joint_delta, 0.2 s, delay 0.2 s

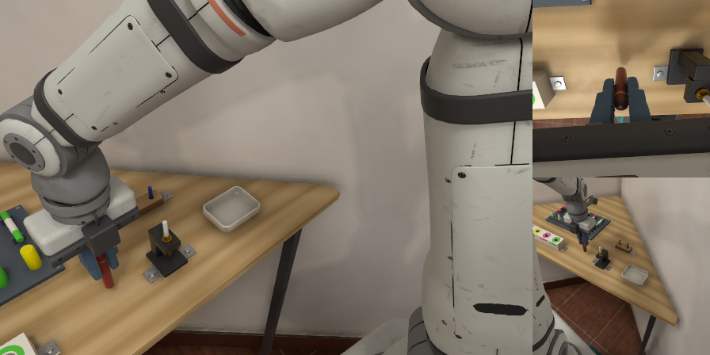R joints -37 16 116 0 48 23, 416 271 73, 0 0 -100, 24 -97 0, 13. Torso joints 373. Camera 77 282 523, 57 -46 -68, -55 -83 10

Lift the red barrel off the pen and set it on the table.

R500520512501469596494
